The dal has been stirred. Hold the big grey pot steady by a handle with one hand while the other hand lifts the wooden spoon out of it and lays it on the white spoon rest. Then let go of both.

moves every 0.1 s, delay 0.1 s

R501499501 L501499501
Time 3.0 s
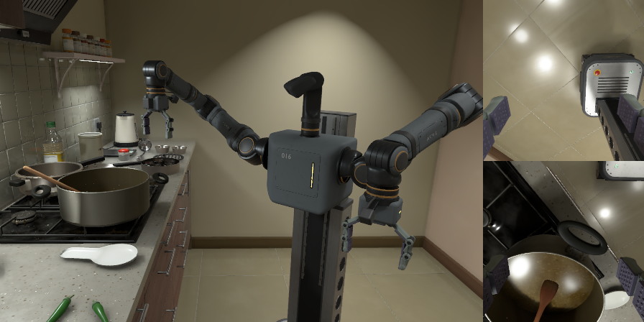C514 R432558560500600500580500441106e471538621 L580599425500600500419500559106e642518472

R501498501 L501498501
R501495501e500495500 L501495501e499495500
R501490501e500491500 L501491500e499491500
R501485501e499485500 L501485500e500485499
R501479501e499480500 L501480500e500480499
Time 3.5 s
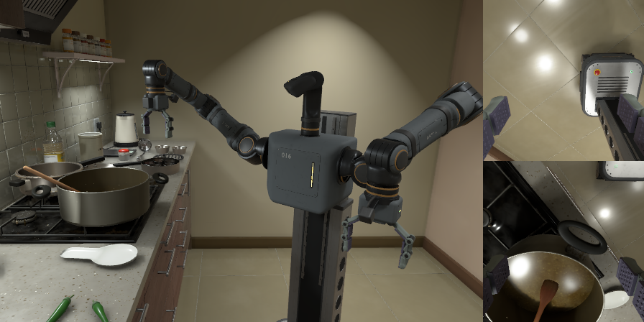C514 R432557560500600500581500441106e471536621 L580597425500600500419500559106e642516472

R501474500e500474500 L501474501e499474500
R502469500e502467499 L501469501e499470501
R502464500e505460498 L501464501e498467503
R502463501e505461498 L502463501e498467503
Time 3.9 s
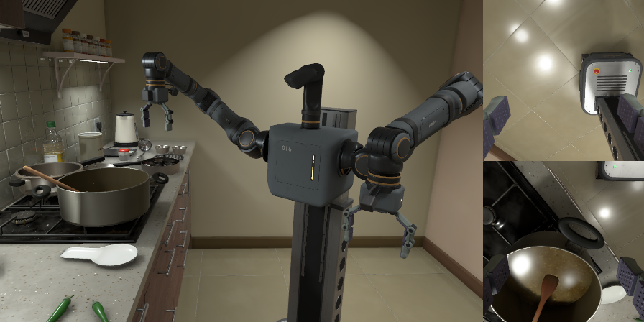C514 R432549560500600500580500441106e471527621 L580590425500600500419500559106e642508472

R501465501e503464499 L502465500e499468501
R501466501e502466499 L501467500e499468501
R501469501e500470500 L501470500e499470499
R501470500e500470500 L501470501e499470500
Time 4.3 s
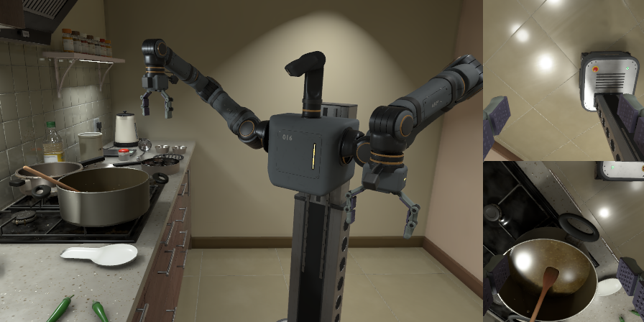C514 R432539560500600500580500441106e472516620 L581579425500600500419500559106e642498473

R501470500e500470500 L501470501e499470500
R501470501e500470500 L501470501e499470500
R501470501e500471500 L501471501e499470500
R501469501e500470500 L501470501e499470500
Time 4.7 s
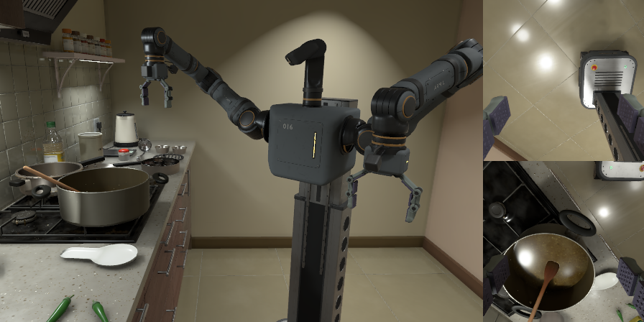C514 R432530560500600500580500441106e472507620 L580570425500600500419500559106e642489473

R501470501e499470500 L501470501e499470499
R501469501e500468499 L501469500e499469500
R501470501e500470500 L501469500e499470500
R502470501e500470500 L501470500e499470500
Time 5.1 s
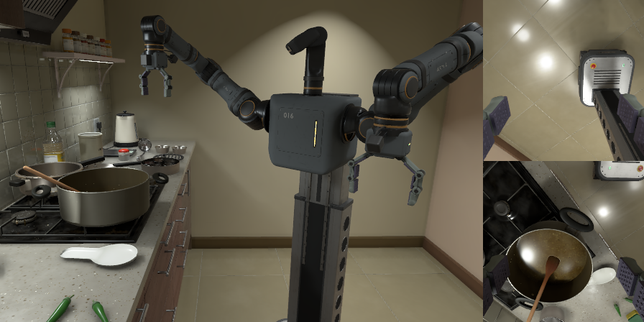C514 R432521560500600500580500441106e472498620 L580561425500600500419500559106e642480473

R502471501e499472500 L501471501e500471499
R502470501e500470500 L501470501e500470499
R501469501e500469499 L501470501e499470500
R501470501e500470499 L501470501e499470499
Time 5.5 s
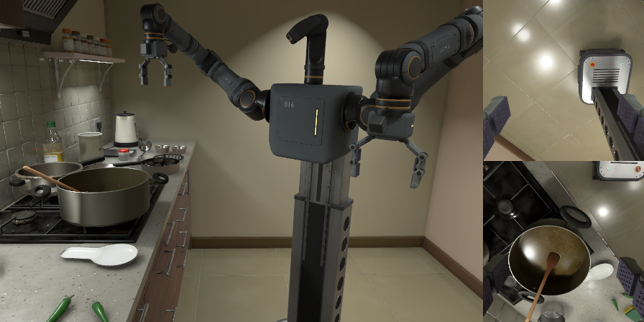C514 R432512560500600500581500441106e472489620 L580553425500600500419500559106e642472473

R501470500e500470499 L502470501e499470500
R501470500e499471500 L502471501e500471499
R501469501e500469500 L502470501e500470499
R502469501e500469500 L501469500e499469500
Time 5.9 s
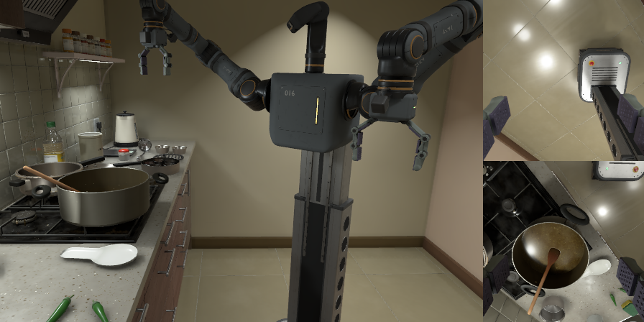C514 R432503560500600500580500441106e472480620 L580544425500600500419500559106e642463473

R502469501e500469500 L501469500e498469500
R502469501e500469500 L501469500e498469500
R501469501e500469500 L501469501e499469500
R501470501e499470500 L501470501e499470499
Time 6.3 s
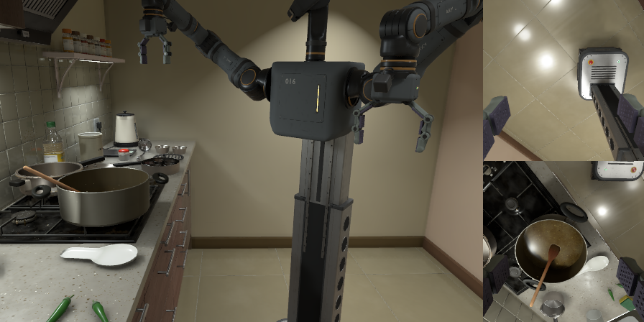C514 R432494560500600500580500441106e472471620 L580534425500600500419500559106e642453473

R501472501e498473500 L501472501e500471498
R501476501e494479501 L502476501e501473497
R502481501e495484501 L502481501e501479497
R502486501e496489501 L502487501e500485498
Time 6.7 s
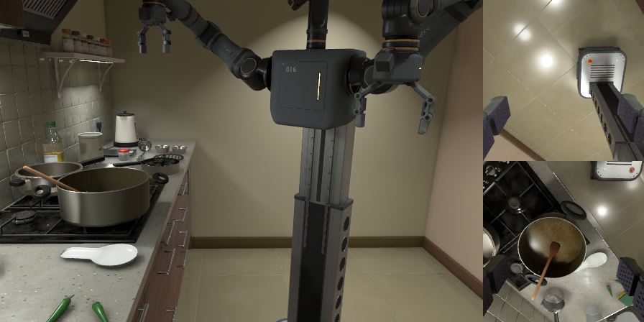C514 R432486560500600500580500441106e471464621 L580526425500600500419500559106e642445472

hold
R501496501 L501496501
hold
hold
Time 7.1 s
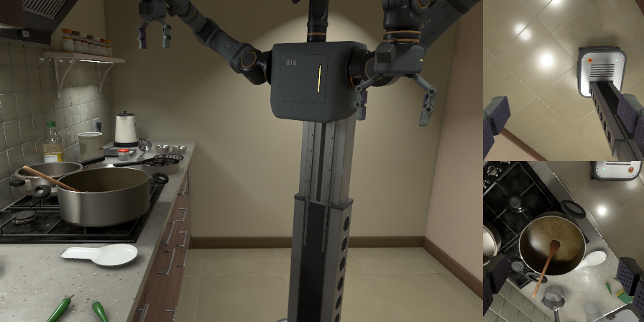C514 R432483560500600500580500441106e471463621 L580524425500600500419500559106e642443472

hold
R500504499500498499500
R496515494499494497500
R491532487499488495500
R487551479498482492500
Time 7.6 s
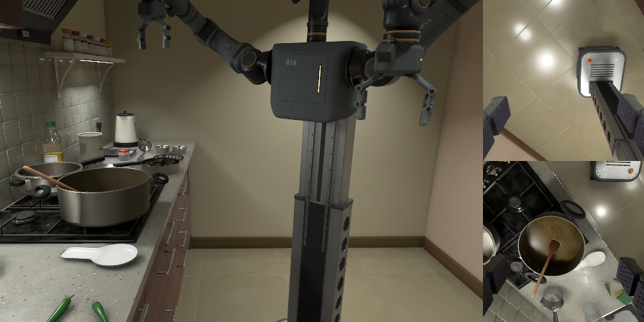C514 R431486559502600500582499443106e468466620 L581524425500600500419500559106e642443472

R485569472496476489500
R488585467495472486500
R495597465493470484500
R504603465491470484500e474576482
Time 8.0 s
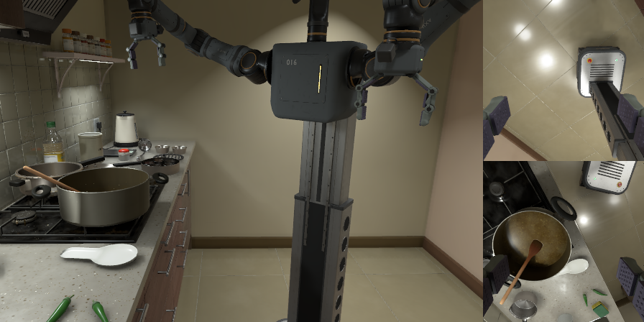C514 R426506550514599498593486465106e458480615 L580524425500600500419500559106e642443472

R514603468489472484500e480582481
R521597471489475486500e488582484
R525585476489479488500
R524568482491483490500
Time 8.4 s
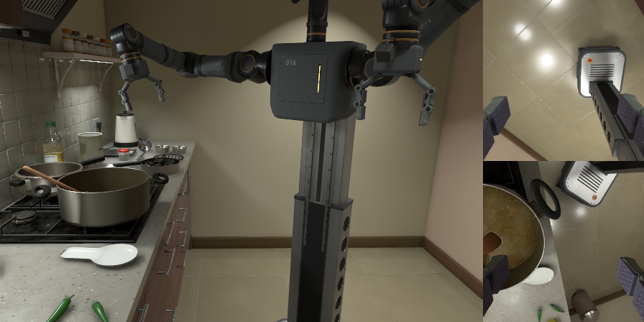C514 R429538540532595495595468495106e453503610 L580524425500600500419500559106e643443472

R520547488493488493500
R514527493
hold
hold
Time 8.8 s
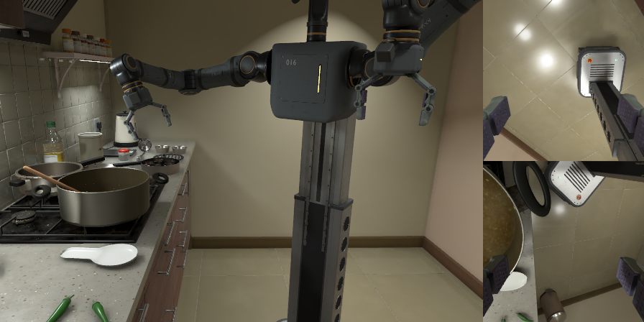C514 R435553536540591493591461510106e454513608 L580524425500600500419500559106e643443472

hold
hold
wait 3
R502498503
R503498503
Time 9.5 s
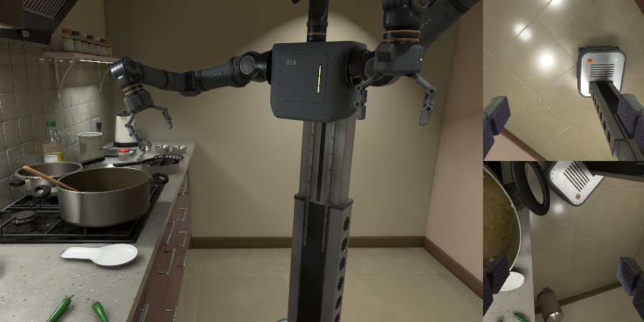C514 R435553536540591493591461510106e454513609 L580524425500600500419500559106e643443472

hold
hold
hold
hold
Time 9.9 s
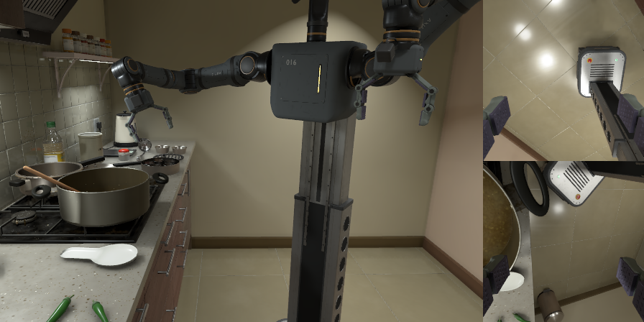C514 R435553536540591493591461510106e454511609 L580524425500600500419500559106e643443472

R501509506500496501460
R501521512501491501460
R501536519501485503460
R502545523502481503460
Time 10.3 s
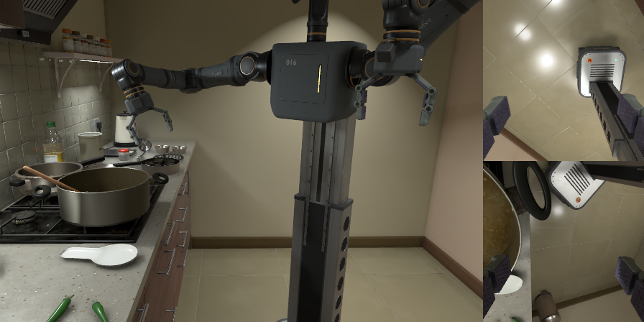C514 R435558538540592496591461516095e454511610 L580524425500600500419500559106e643443472

R502550526502479504460
R502550526502479504460
R502542523501483504460
R502531519501487503464
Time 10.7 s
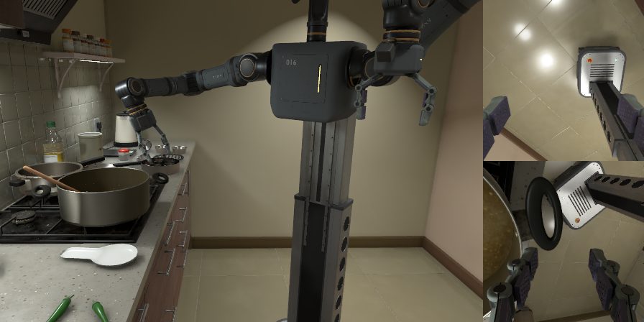C514 R435573545536593506587464534041e456514612 L580524425500600500419500559106e643443472

R502518512500492503500
hold
R501502504500498501500
R501500502
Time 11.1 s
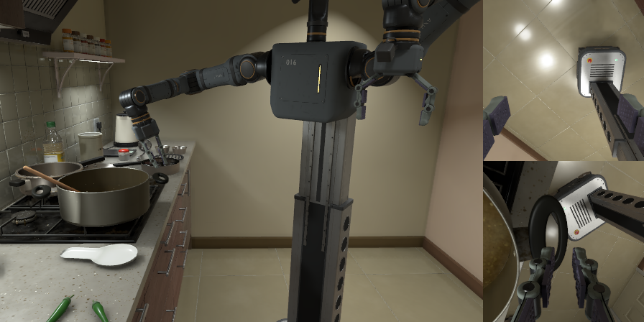C514 R435578548534594509585466540019e456511613 L580524425500600500419500559106e642443472

hold
hold
hold
R506510502
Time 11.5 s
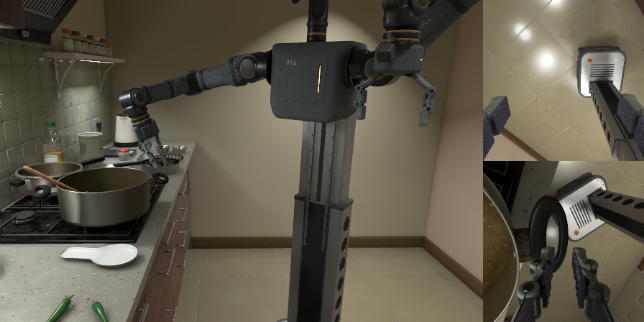C514 R435578548534594509585466540019e457512613 L580524425500600500419500559106e642443472

R510521503501501501500
R512528504
R512528504
R510522504
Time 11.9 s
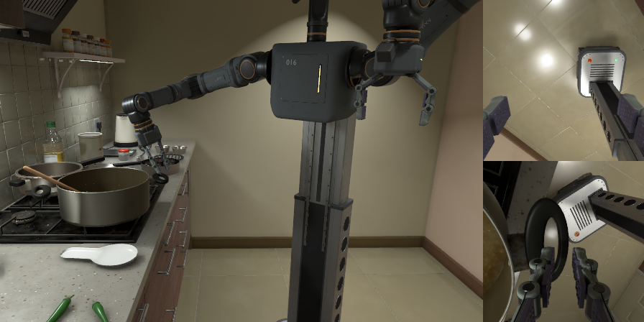C514 R438585549533594509585466540019e459518613 L580524425500600500419500559106e642443472

R508517503
R506511502
hold
R502502501
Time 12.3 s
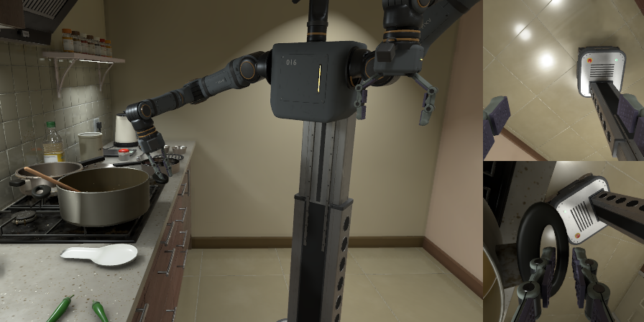C514 R439590549533594509585466539019e460521614 L580524425500600500419500559106e642443472

hold
hold
R501501501500500500481
hold
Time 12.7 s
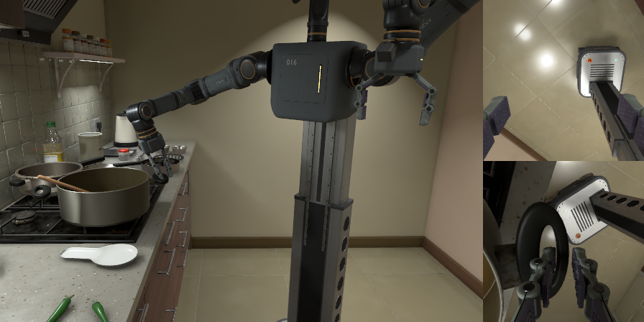C514 R439590549533594509586466539019e460521614 L580524425500600500419500559106e642443472

hold
hold
hold
hold
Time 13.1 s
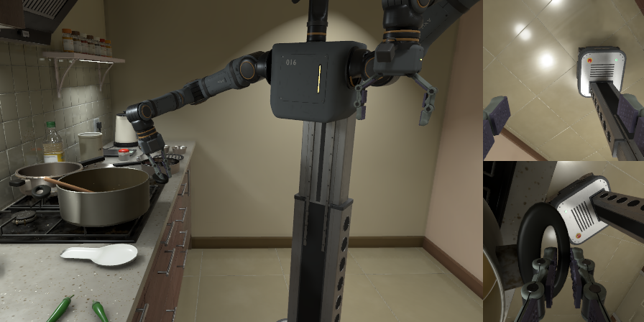C514 R439590549533594509586466539013e460521614 L580524425500600500419500559106e642443472

hold
hold
R511500497500502499500
R520500492500506499500
R531500483499512499500
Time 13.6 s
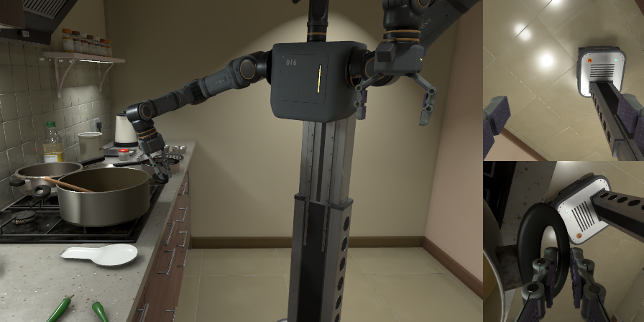C514 R440590549532594509587467537013e460521614 L580524425500600500419500559106e642443472

R538500476499515499500
R539500468499518498500
R536500462499520498500
R528500457499521498500
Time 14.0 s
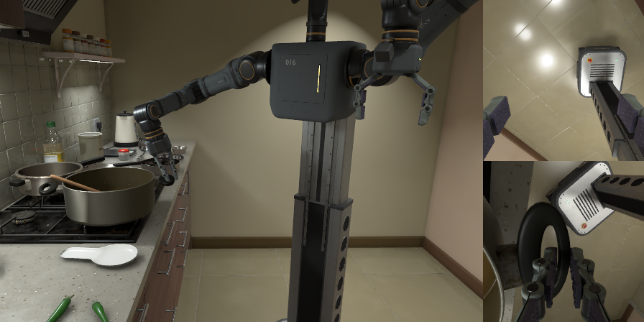C514 R449590542533594503592467522014e462526614 L580524425500600500419500559106e642443472

R521500454499522498500
R513500452499522498500
R507500452498521499500
R503500457498519499500
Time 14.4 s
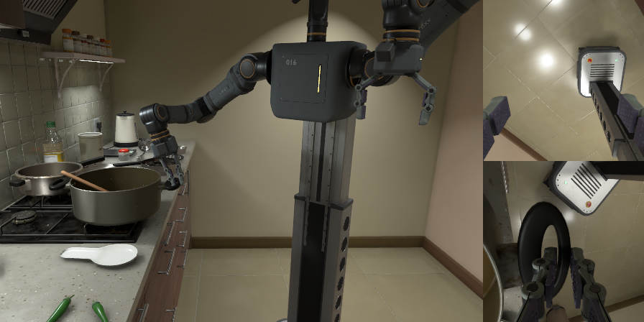C514 R454590529533594495594467499014e470545603 L580524425500600500419500559106e642443472

R501500465498514499500
R501500477498509499500
R501500487
hold
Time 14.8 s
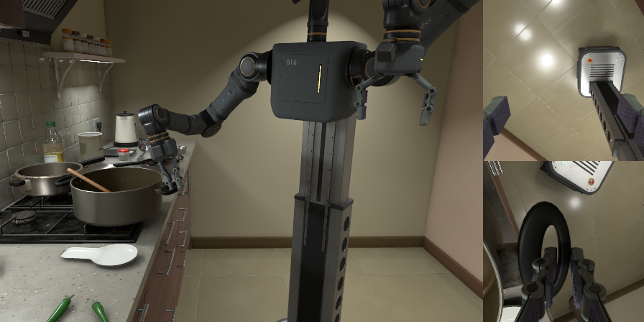C514 R454590519532594490593467483014e473552595 L580524425500600500419500559106e642443472

hold
hold
hold
R494500489499504499500
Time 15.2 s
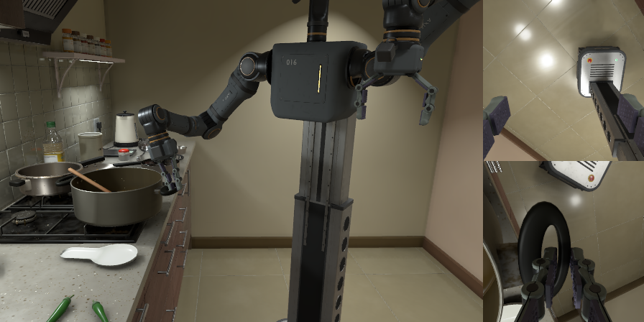C514 R454590519532594489593467482014e473552595 L580524425500600500419500559106e642443472

R487500480499509499500
R480500469499516499500
R474500463498520500500
R473500458498523500500
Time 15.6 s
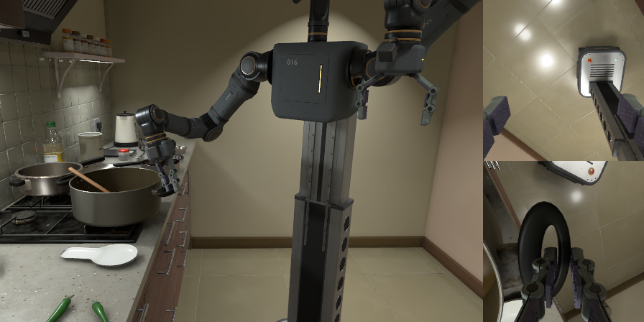C514 R451590513531594486590467472014e474555587 L581524425500600500419500559106e642443472

R474500456498525500500
R477500454498525501500
R480500452499525501500
R484500449498525501500
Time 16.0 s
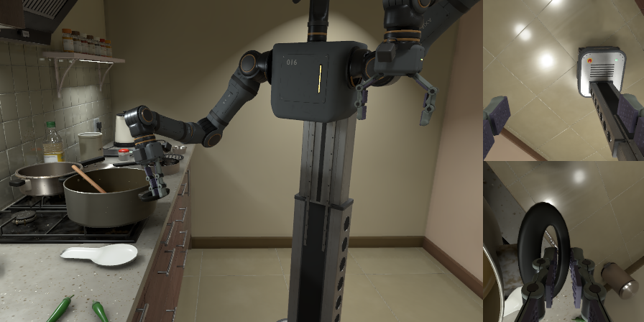C514 R443590500526594478579466449014e475558574 L580524425500600500419500559106e642443472

R487500447498524501500
R491500452498520501500
R495500460498515500500
R498499473498509500500
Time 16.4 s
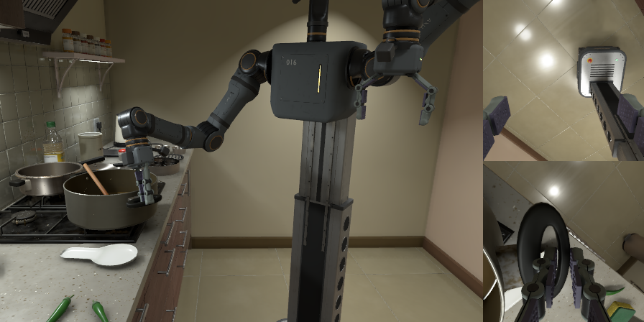C514 R439590485519595473564468430013e478558560 L580524425500600500419500559106e642443472

hold
hold
hold
hold
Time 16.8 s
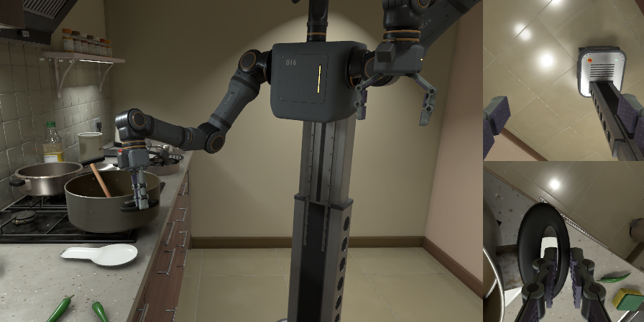C514 R438591481517594472559467426013e479558558 L580524425500600500419500559106e643444472

hold
hold
L502500500500500501500
L502500501501500502500
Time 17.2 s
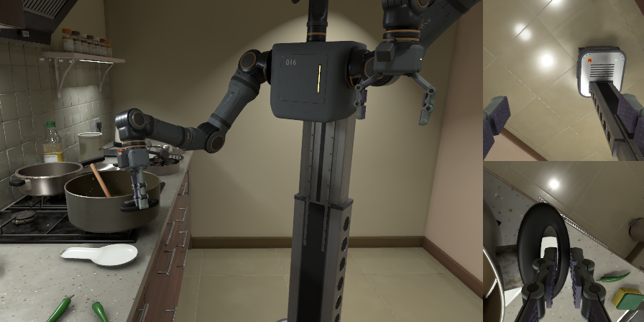C514 R438591481517594472559467426013e479558557 L580524425500600500419500559106e643444472

L502501502502499504500
L501502503503499506500
L500504504504499508500
L499506506505499510500
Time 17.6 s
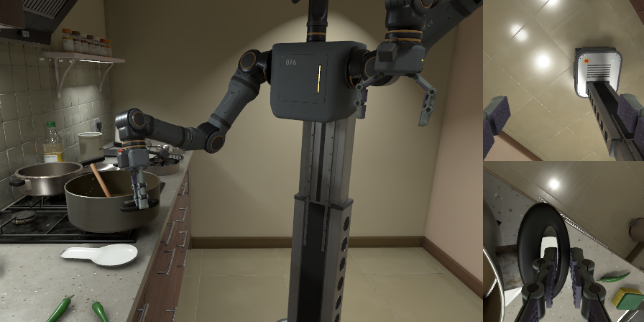C514 R438591481517594471559467426013e479558558 L580524426496600502419496559106e648449470

L497507507506499512500
L494507508507499514500
L490508509507500515500
L485508511507500516500
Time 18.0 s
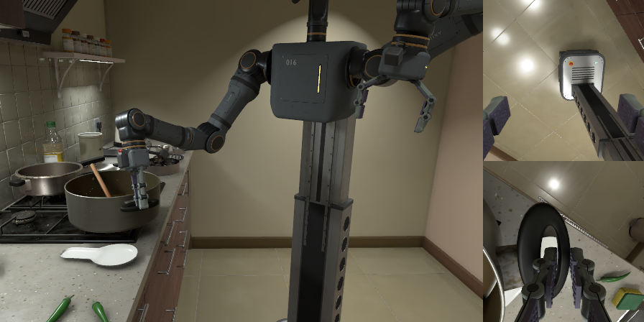C514 R438591481517594472559467426013e478558557 L579526427483598508420482557106e658466466

L481508512507501516500
L477507513506502516500e506576483
L475505513506502515500e498572485
L474503514505503514500e492571486
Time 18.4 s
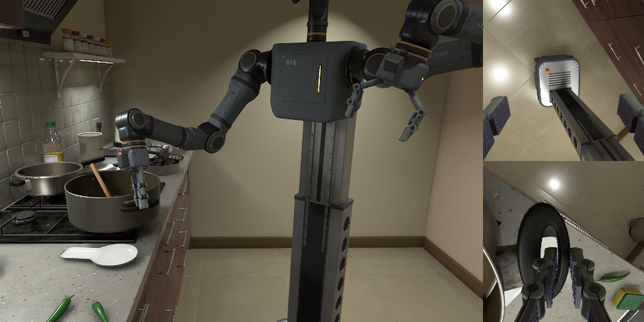C514 R438591481517594472559467426013e478558557 L572529431467593515425465556106e662489461

L474501513505503513500e487568487
L475499513504503512500e482561489
L477498511504502510500
L482498510503502508500
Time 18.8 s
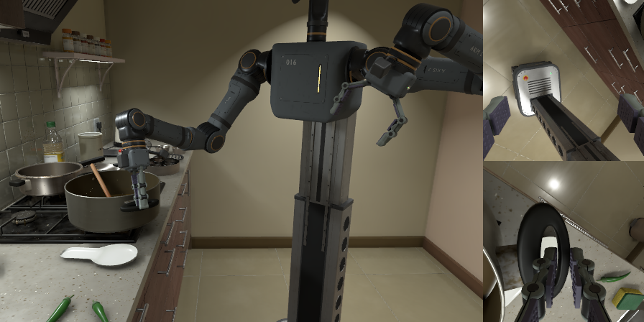C514 R438591481517594472559467426013e479558558 L564529434456587521432452556106e657508457

L487498508502501506500
L492499505501501504500
L497499503
hold
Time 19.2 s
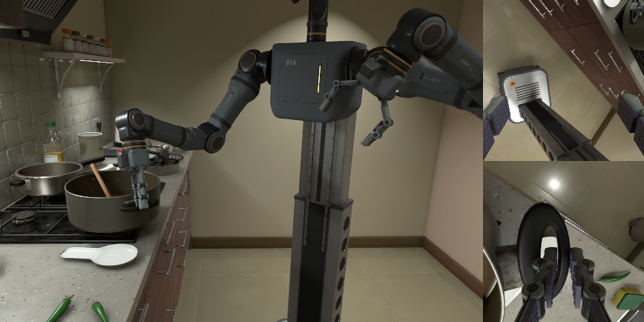C514 R438591480517594472559467426013e479558558 L559529436451584523436447556106e654515456

hold
hold
hold
R501499500500500500500
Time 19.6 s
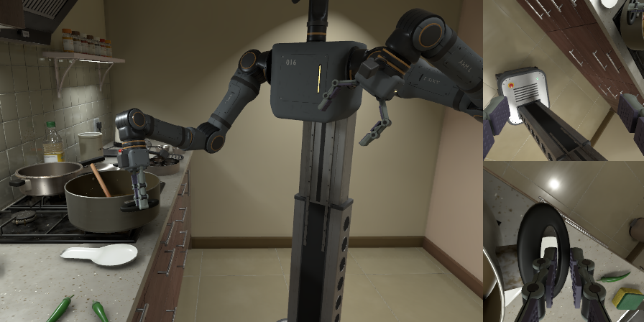C514 R438591480517594472559467426013e479558558 L559528436450583523437446556106e654515456

hold
hold
hold
R501499501500500500500
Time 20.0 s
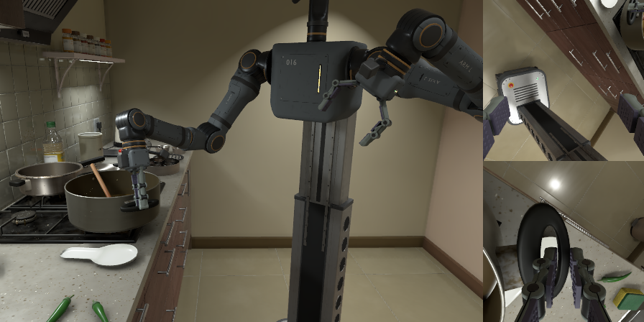C514 R438591480516595472559468426013e479558557 L559528436450583523437446556106e654515456

hold
hold
hold
hold
